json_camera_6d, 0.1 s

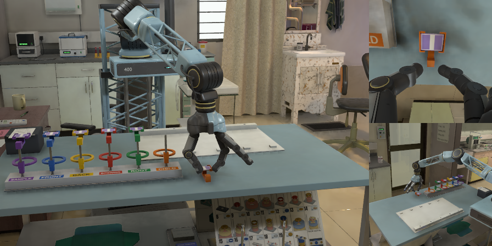R 70 131 1283, 4 96 27, 98 -9 16, 27, tips 0 -26 176, 30 124 157, 0 24 178, -30 124 157. Base. Camera 524, -1 -96 -27
{"arm": {"position": [0.070, 0.131, 1.283], "rotation": [-0.181, -0.259, 0.949, 0.982, -0.091, 0.163], "gripper": 0.027, "thumb": [0.000, -0.026, 0.176], "index": [0.030, 0.124, 0.157], "middle": [0.000, 0.024, 0.178], "ring": [-0.030, 0.124, 0.157]}, "base": [0.000, 0.000, 0.000]}

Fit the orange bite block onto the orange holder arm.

{"arm": {"position": [0.071, 0.152, 1.289], "rotation": [-0.182, -0.258, 0.949, 0.982, -0.091, 0.163], "gripper": 0.027, "thumb": [0.000, -0.026, 0.176], "index": [0.030, 0.124, 0.157], "middle": [0.000, 0.024, 0.178], "ring": [-0.030, 0.124, 0.158]}, "base": [0.000, 0.000, 0.000]}
